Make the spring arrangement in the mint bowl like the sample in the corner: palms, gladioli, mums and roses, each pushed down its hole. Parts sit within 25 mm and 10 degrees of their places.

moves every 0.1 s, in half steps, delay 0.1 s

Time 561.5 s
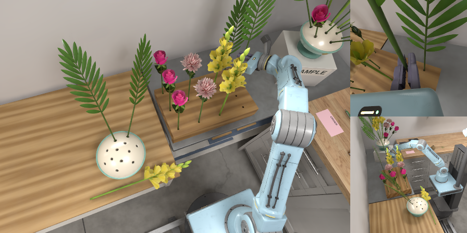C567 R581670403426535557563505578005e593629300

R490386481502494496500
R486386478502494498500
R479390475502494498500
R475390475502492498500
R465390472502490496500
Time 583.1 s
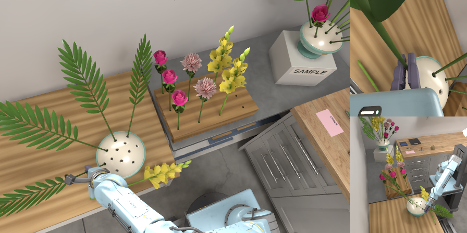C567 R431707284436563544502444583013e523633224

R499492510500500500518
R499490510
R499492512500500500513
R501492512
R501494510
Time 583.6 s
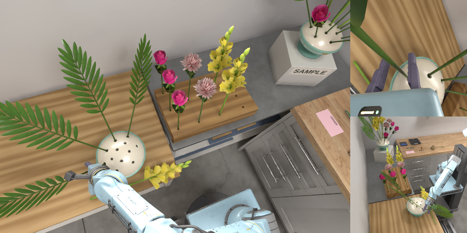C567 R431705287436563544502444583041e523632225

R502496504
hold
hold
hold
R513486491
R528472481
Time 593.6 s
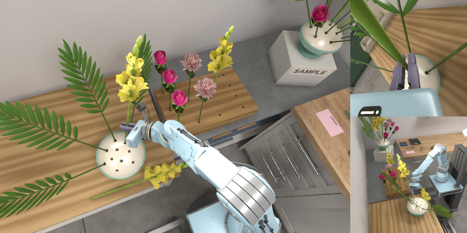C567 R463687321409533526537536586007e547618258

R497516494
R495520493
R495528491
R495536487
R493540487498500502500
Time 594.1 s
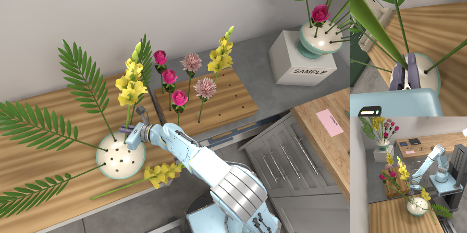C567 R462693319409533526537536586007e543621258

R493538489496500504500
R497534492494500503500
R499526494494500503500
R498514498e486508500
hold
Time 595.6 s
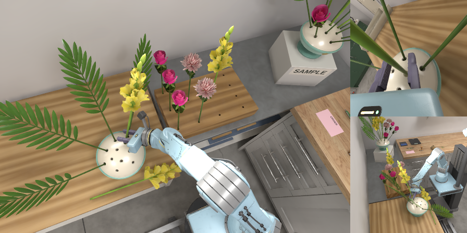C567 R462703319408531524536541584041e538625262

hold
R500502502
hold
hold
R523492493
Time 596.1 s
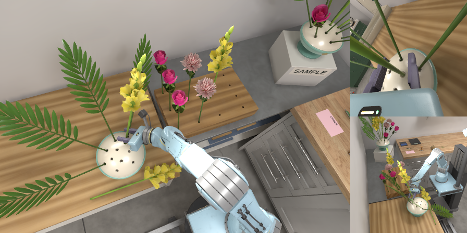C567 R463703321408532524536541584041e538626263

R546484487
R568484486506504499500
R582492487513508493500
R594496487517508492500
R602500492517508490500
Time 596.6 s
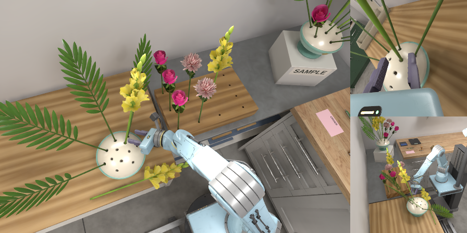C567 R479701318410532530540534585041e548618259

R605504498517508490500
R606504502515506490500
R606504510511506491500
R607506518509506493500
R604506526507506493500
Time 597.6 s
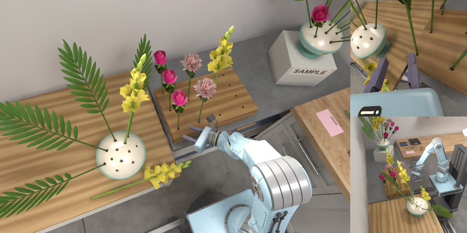C567 R534703328419538545553513584041e567613267

R581508570498508496500
R578506575498510498500
R571508579498512498500
R567512582498514496500
R563514586500516496500
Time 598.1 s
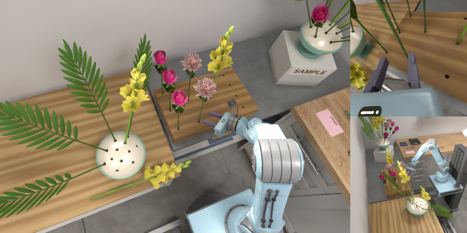C567 R554704346424541551560513579041e569617278

R558514587502516496500
R552514587505518494500
R545516584507518495500e490538549
R527516565507516495500
R513516548505514494500
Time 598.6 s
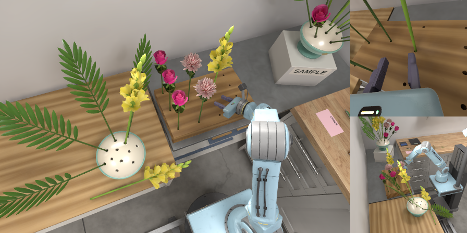C567 R570709371435542564572508569041e569628294

R503508525504508496500
hold
hold
hold
hold
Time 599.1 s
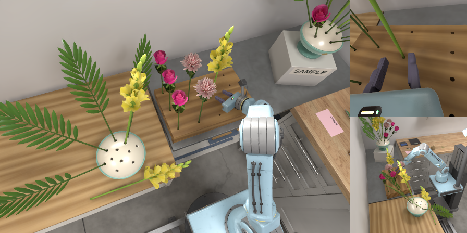C567 R570710376439542568576504565041e567630296

hold
hold
R500500498
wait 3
R483508512
R465518526
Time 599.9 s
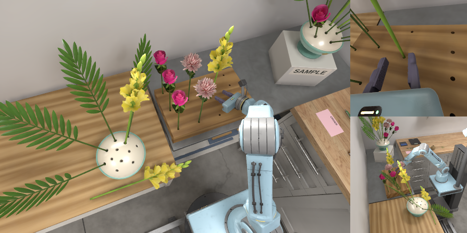C567 R569711376440542568576504565041e567630296

R451526537
R449526536500502500500
R455520523
R465514508
R482506502
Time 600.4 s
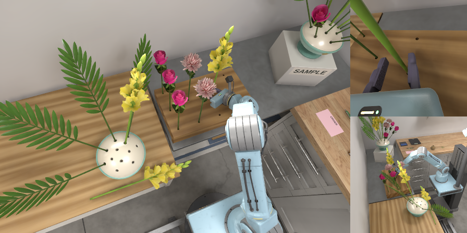C567 R557717383440542568576505564041e560636299

hold
hold
R500498498498500500466
hold
hold
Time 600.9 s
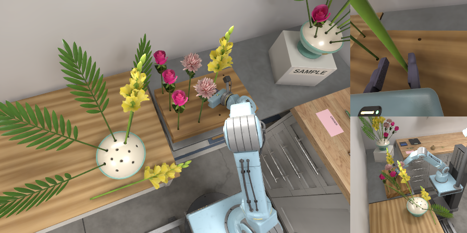C567 R557717383440543568576505564031e559636299

hold
hold
hold
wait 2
R500476504
R497448508
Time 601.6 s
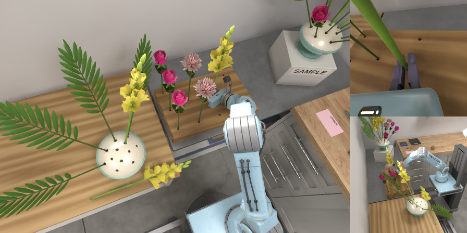C567 R556716383440543567576505564007e560635298

R497426510
R497424510
R500436500502498500500
R502454486502496502500
R507468460501494506500
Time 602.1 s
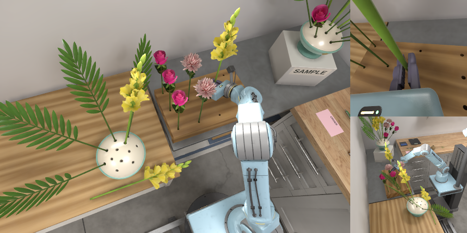C567 R556699384439542567576505565007e563627290

R509470437503492510500e522466462
R510470413505490513500
R504472400503488512500
R496470391503488512500
R485472390503486512500
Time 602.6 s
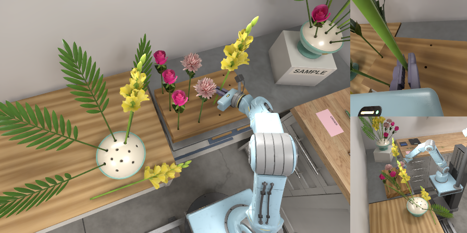C567 R558691363430534563569510571007e571615275

R470474394503486510500
R455476398503484506500
R440478409504484504500
R429480417502484502500
R416484428502486500500
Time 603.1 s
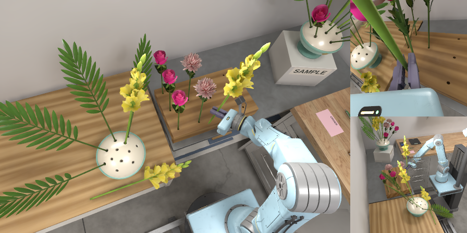C567 R549685339421528555559512580007e579608259

R407486437502486498500
R401488446502486496500
R401488454503486494500
R396490460501488494500
R393492464501488494500
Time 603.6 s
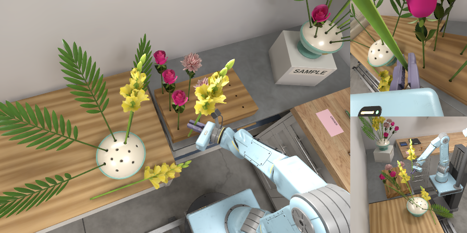C567 R521680321415529544548509587007e581605247

R393492466503488494500
R393494468503490494500
R393494468501490494500
R393494470501490494500e450510494
R395494470500490496500
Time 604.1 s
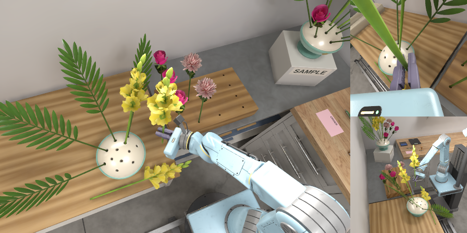C567 R491679312413534535539505592007e571607246

R395496468500490496500
R395496470501492494500
R395496468503492494500
R395498464502492496500
R403498467500492498500
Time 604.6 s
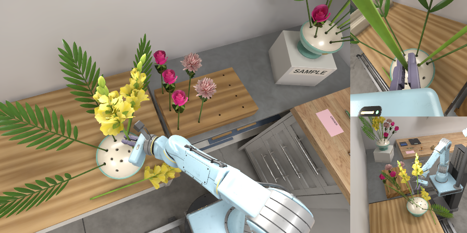C567 R463678303412538528532503595007e556611245

R421498473500492498500
R444502479500492498500
R473502489
R492500497
R500498500
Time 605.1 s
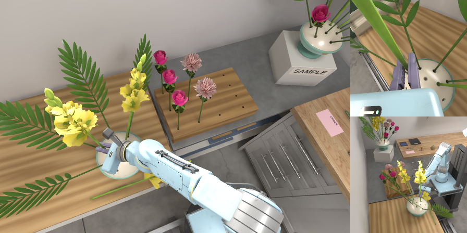C567 R447678297411540523527502596007e549615246

hold
R502500502
R505504511
R507508523500498502500
R508512531
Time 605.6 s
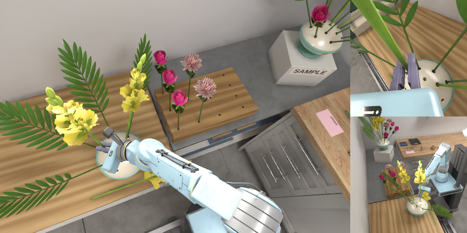C567 R448679300411539523526502597007e549615247

R508512533
R507512525
R504514517500500502500
R503516508
R502516502
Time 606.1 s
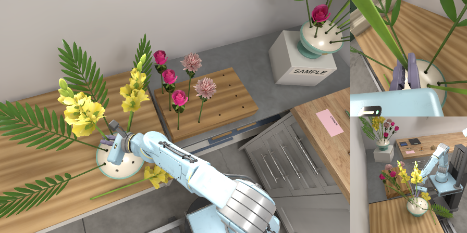C567 R449683306410538523526503597007e546617251

R502516500
R502520498
R502530498
R502538498
R500542500498500498500
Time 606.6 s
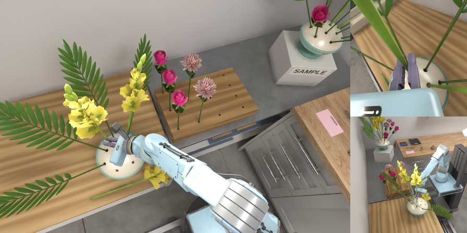C567 R450690305410538523526503597007e543619251

R500540500498500496500
R500536500497500494500
R498530500497500494500
R498516502
hold
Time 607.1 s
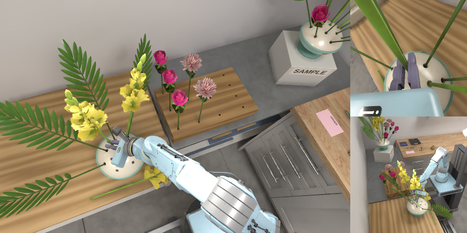C567 R450697305412542522526504597007e539621253

hold
R500506502498500498506
R500504504498500498515
R501502508
R503498510500500500516
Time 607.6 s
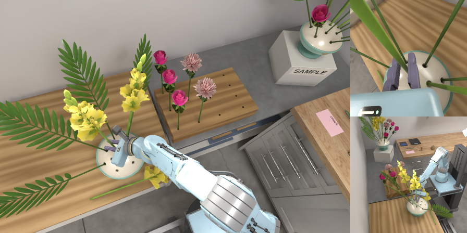C567 R450697306412543521526505597022e539622253

R504500515
R504502515500500500513
R503500512
R503500510
R501500506
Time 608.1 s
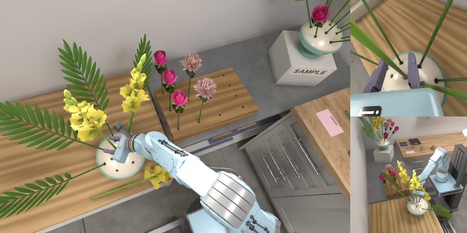C567 R451697310412543521526505597041e539622255

hold
hold
hold
R521490496
R539482490
R540482488496504502500
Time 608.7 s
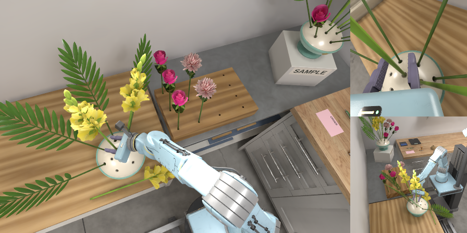C567 R455695309412543521526505597041e543620255

R525490489490510503500
R516498482483516504500
R513504473477522507500
R506510466475524511500
R502512464476526513497
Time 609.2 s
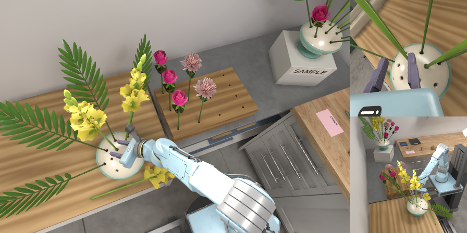C567 R460695303414542528540522589041e547616250

R498514462478526514500
R499516460478526516489
R499518460476526515500
R497516459476526515500
R497516459478528516500
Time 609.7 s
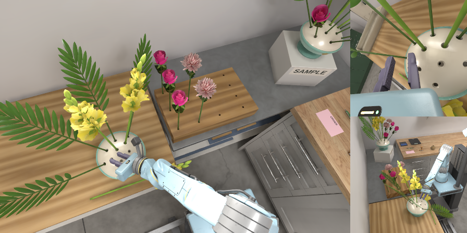C567 R459699292417538540555547570027e543617241

R496518461478528514500
R496518461476528513500
R496518461476526513500
R498520464477526511500
R498520466477528511500
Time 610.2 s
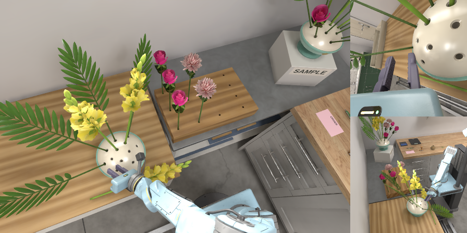C567 R459704282424538552562566542027e539619231

R498520466477528511500
R498522468475526509500
R497522470475526509500
R497522470475526509500
R497524470475526507500
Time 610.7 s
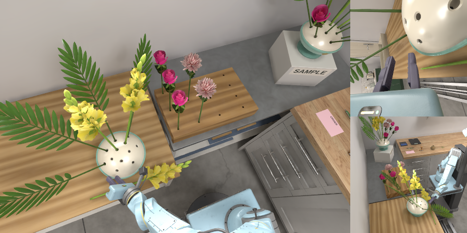C567 R458710274433544560562577512027e537621224

R497524473475528507500
R497526475475528507500
R497528475475526505500
R497528477475526505500
R495530475475528507500
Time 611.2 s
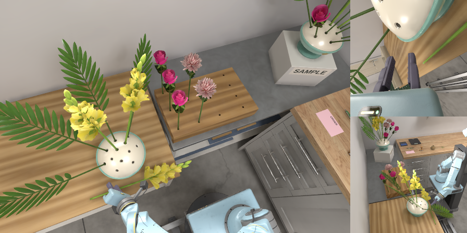C567 R457717267446555564556580478027e533625215

R495532477475528507500
R496532479475528507500
R496534481477530507500
R496534483479528508500
R495528491485524506500
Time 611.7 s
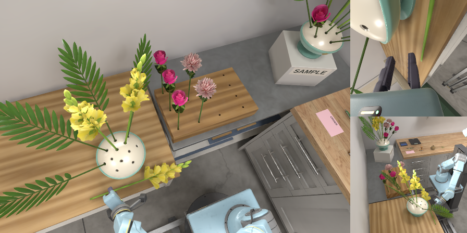C567 R456726260460567562539574445027e527631212

R496518498491518505500
R498510500496510504500e491510493
hold
hold
hold
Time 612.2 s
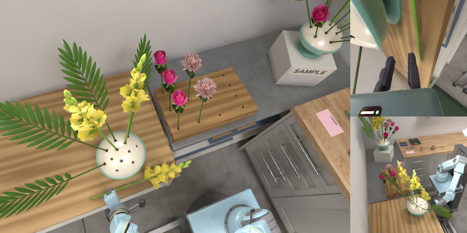C567 R455729260463569563531573439027e525633211

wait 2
R500518504
R497536506
R495546506500498498500
R495544506
R495542509
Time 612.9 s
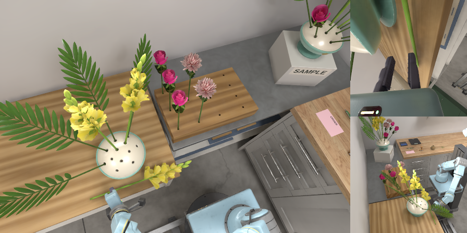C567 R455736261463569563532573439027e520639209

R493536511e477532487
R490526515e481528492
R490518515
R495508511
R498502504
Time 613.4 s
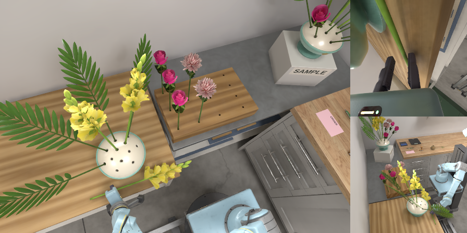C567 R453744264463569563532572439027e516645208

hold
R500500500500500500473
hold
hold
hold
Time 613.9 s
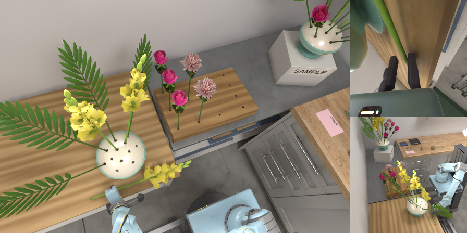C567 R452744265463569562532572439015e515645208

hold
hold
hold
hold
R500478498
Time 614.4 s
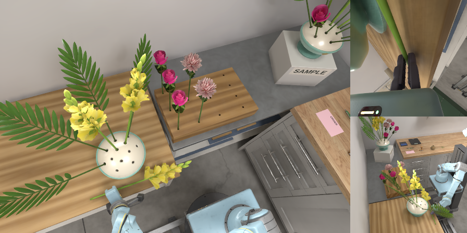C567 R452744265463569563532573439006e515645208

R500450498
R502426500500498498500
R500424500502492496500
R500438500509482493500
R502458496517476490500e525476491
